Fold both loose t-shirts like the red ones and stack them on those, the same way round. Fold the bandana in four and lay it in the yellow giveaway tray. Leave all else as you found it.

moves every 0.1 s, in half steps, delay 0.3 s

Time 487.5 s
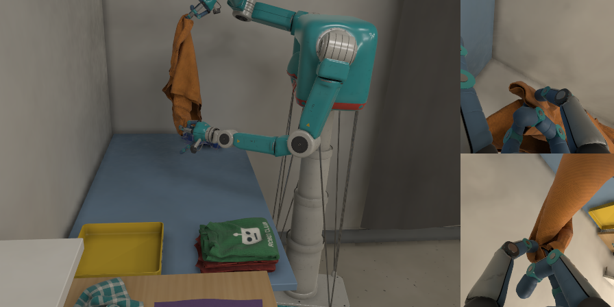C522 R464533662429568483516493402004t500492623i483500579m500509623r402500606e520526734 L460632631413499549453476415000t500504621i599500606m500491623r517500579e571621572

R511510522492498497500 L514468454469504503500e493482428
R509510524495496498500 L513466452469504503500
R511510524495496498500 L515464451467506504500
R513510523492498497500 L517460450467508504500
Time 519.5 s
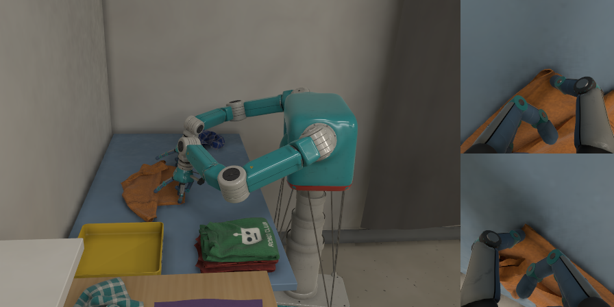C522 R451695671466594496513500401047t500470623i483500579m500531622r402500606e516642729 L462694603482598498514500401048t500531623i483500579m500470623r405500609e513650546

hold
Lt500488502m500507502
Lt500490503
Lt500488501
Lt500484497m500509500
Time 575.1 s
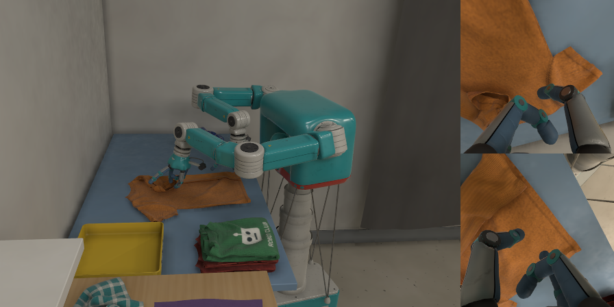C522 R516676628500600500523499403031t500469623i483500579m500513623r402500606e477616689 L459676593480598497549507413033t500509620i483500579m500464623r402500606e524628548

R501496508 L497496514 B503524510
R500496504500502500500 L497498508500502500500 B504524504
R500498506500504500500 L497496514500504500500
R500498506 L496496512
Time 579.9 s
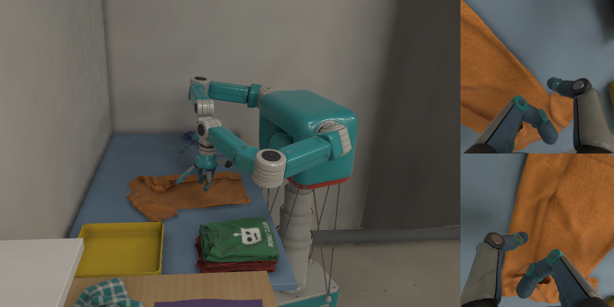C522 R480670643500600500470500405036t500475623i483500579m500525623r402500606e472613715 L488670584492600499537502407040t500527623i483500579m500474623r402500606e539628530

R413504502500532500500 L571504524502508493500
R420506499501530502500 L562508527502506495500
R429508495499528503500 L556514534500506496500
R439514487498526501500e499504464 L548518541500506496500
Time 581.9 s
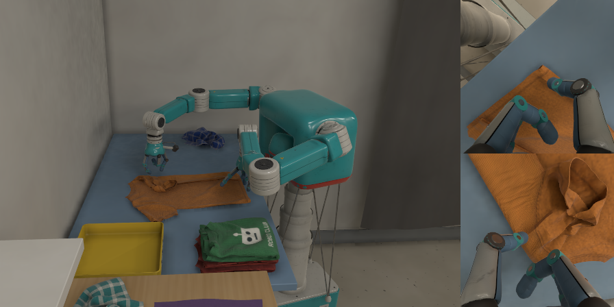C522 R433683637500600500419500442036t500475623i483500579m500525623r402500606e473622697 L527681607503600500524499403040t500527623i483500579m500474623r402500606e536637536

hold
R502500499
R501508497
R503514497
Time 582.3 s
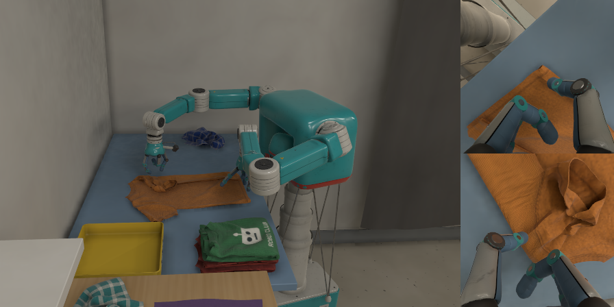C522 R433683637500600500419500442036t500475623i483500579m500525623r402500606e473622697 L527681607503600500524499403040t500527623i483500579m500474623r402500606e536637536

R503516497 L501500502
R504516494
R505516492498500501500
R505516492 L502500499
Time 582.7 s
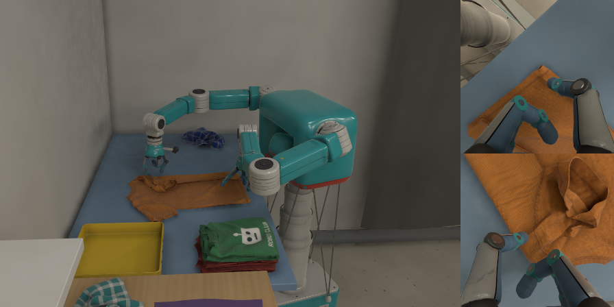C522 R433686636500600500419500442036t500475623i483500579m500525623r402500606e473624696 L527681607503600500524499403040t500527623i483500579m500474623r402500606e536637536

R507514491 L501500502
R506510489 L501500502
R508506488
R509504486
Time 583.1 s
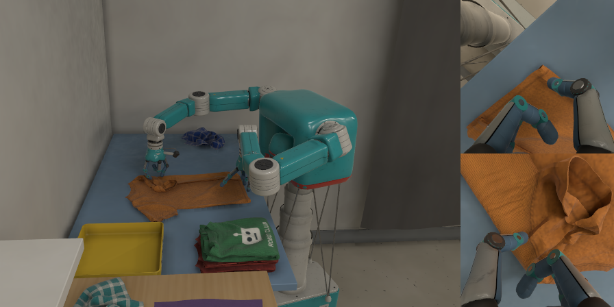C522 R434690635500600500419500442036t500475623i483500579m500525623r402500606e473626695 L526682607503600500524499403040t500527623i483500579m500474623r402500606e536637536

R512502482 L501500502
R515500479
R517498476 L501500502500498500500
R518498474 L503500501
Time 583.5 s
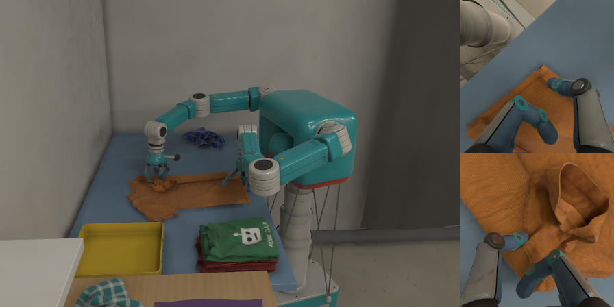C522 R435692632500600500419500442036t500475623i483500579m500525623r402500606e474628692 L526682607503600500524499403040t500527623i483500579m500474623r402500606e536637536

R521498470 L502502499
R523498470
R524498469 L501500502
R524498469 L501500502
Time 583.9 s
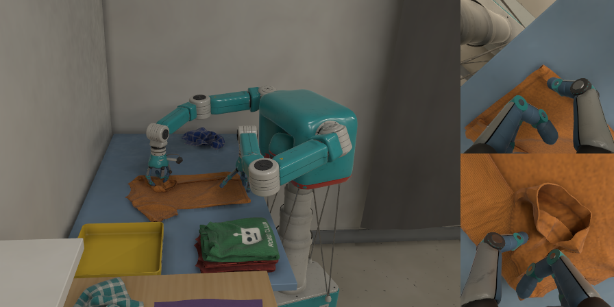C522 R438692627500600500419500442036t500475623i483500579m500525623r402500606e475628689 L526682607503600500525499403040t500527623i483500579m500474623r402500606e536638537

R527496466 L501500502
R529496465 L501500502
R532496462500498500500e513494467 L501500502
R529498463500496500500 L501500502
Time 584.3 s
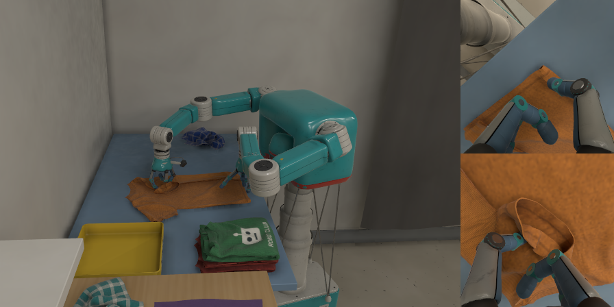C522 R443692620500600500419500442036t500475623i483500579m500525623r402500606e477629684 L526683607503600500524499403040t500527623i483500579m500474623r402500606e536638537

R525496465500496500500 L502502499
R519496467500494500500
R512490470499492503500 L501500502
R508484471497488503500 L501500502
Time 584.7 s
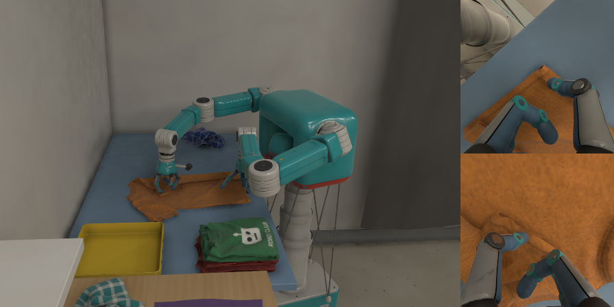C522 R450692611500600500420500440036t500475623i483500579m500525623r402500606e481628675 L526684607503600500524499403040t500527623i483500579m500474623r402500606e536639537

R506474476493482505500 L501502502498498501500
R507468478492476507500
R503462480493472509500 L503500501500500500500
R505464479494470511500 L503500501
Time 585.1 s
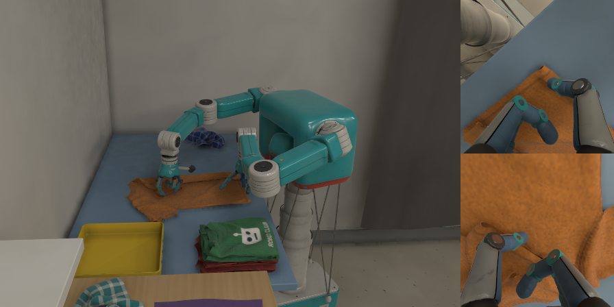C522 R452690604499600498425498434036t500475623i483500579m500525623r402500606e483627670 L526684607503600500525499403040t500527623i483500579m500474623r402500606e536639537

R507470478494468511500 L502502499
R504476477494468511500 L500502500
R501480476494470513500
R501484476495468515500 L503500501
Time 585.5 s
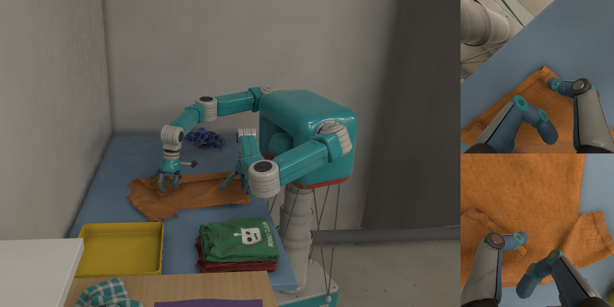C522 R452684600493600493438490422036t500475623i483500579m500525623r402500606e483624671 L526685607503600500525499403040t500527623i483500579m500474623r402500606e536639537

R499488475495468515500 L503502501
R496488474496466517500
R495488472496466517500e506488487 L500500500
R494490474498466518500e507490491 L500500500
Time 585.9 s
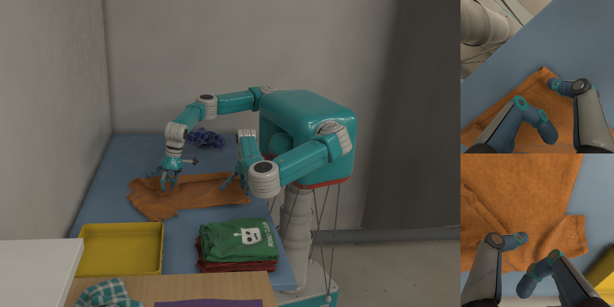C522 R452680594486598486460482410036t500475623i483500579m500525623r402500606e483622670 L526686607503600500525499403040t500527623i483500579m500474623r402500606e536640537

R491490476498466518500 L503502501
R491492476498468518500
R490490474499468520500 L503500501
R492492475501468519500 L502500499
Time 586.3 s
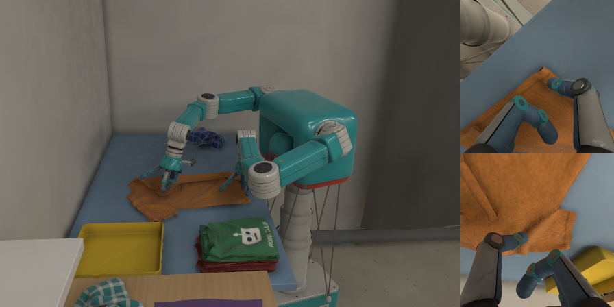C522 R451678588479596480487477404036t500475623i483500579m500525623r402500606e484621668 L526687607503600500525499403040t500527623i483500579m500474623r402500606e536640537

R493494477501470519500 L502502499
R493496477500474517500
R496496478500474517500 L501500502
R496496480500476517500 L501500502
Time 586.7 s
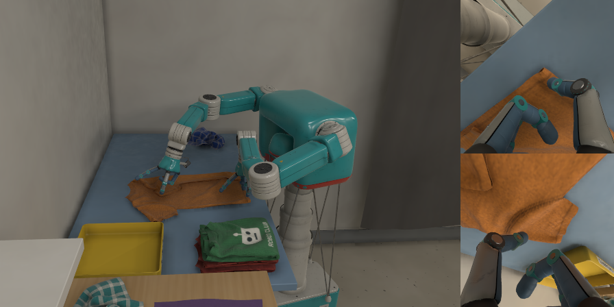C522 R448677582471592473517477404036t500475623i483500579m500525623r402500606e486621665 L526687607503600500525499403040t500527623i483500579m500474623r402500606e537641537

R497498482501478514500 L503500501
R497502482501480514500 L502500499
R497506482501480514500 L502500499
R496506484501482513500
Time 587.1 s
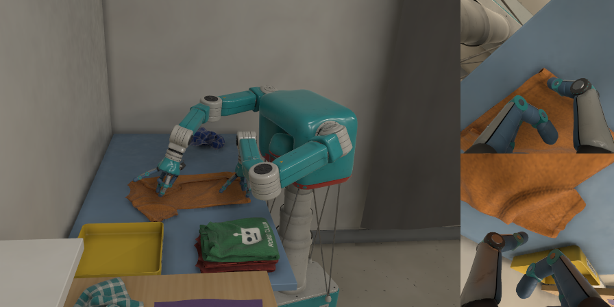C522 R446677577465588467537481409036t500475623i483500579m500525623r402500606e488622663 L526688607503600500525499403040t500527623i483500579m500474623r402500606e537641537

R498508484502482512500 L503500501
R499510486502484512500 L503500501
R499510487500484511500 L503500501
R498508488500486511500 L501500502
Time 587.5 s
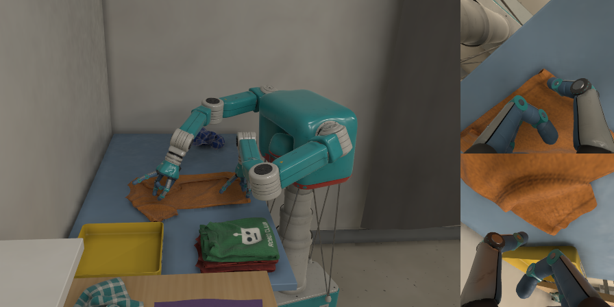C522 R445678573462585463550486415036t500475623i483500579m500525623r402500606e489624661 L526689607503600500525499403040t500527623i483500579m500474623r402500606e537641537

R498508488502488510500
R499508487502488510500 L502500499
R500510489501488508500
R499508492501490508500
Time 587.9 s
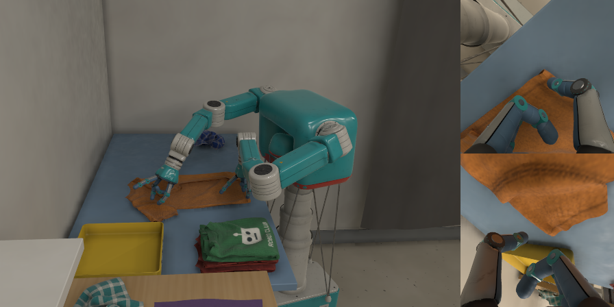C522 R444681570460582460562492422036t500475623i483500579m500525623r402500606e492627658 L526689607503600500525499403040t500527623i483500579m500474623r402500606e537642537

R501508491501492508500
R502506493500494506500
hold
L501498502
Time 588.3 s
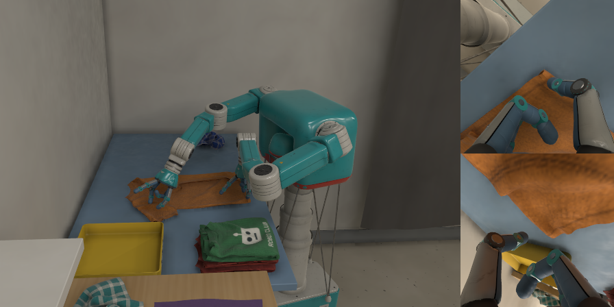C522 R444684568458580457569497427036t500475623i483500579m500525623r402500606e494629656 L526689607503600500525499403040t500527623i483500579m500474623r402500606e537642537

hold
hold
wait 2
L503498501
hold
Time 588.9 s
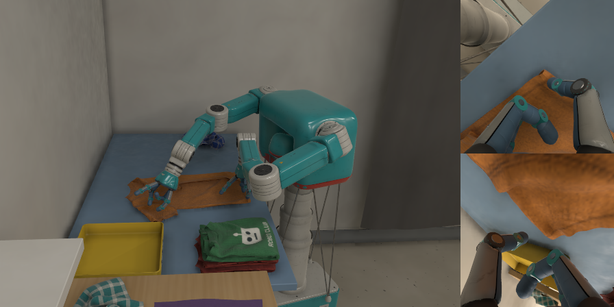C522 R444684567457579456570498429036t500475623i483500579m500525623r402500606e494629656 L526690607503600500525499403040t500527623i483500579m500474623r402500606e537642537

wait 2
R499502503498496501500 L501500502
R497508503499492503500 L501502502
R497514503497490503500 L500506500
R497518503497490503500 L502506499
R497522503498492501500 L502508499
R498522501498494501500 L503508501
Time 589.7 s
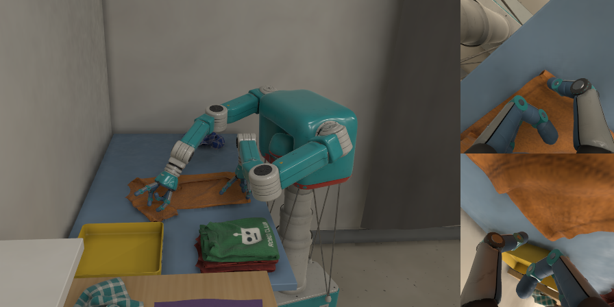C522 R443686567458578454573499432036t500475623i483500579m500525623r402500606e493631658 L526690608503600500525499403040t500527623i483500579m500474623r402500606e537643537

R502524499 L502508499
R503524501 L500506500
R501518502 L500504500
R501514502 L503504501
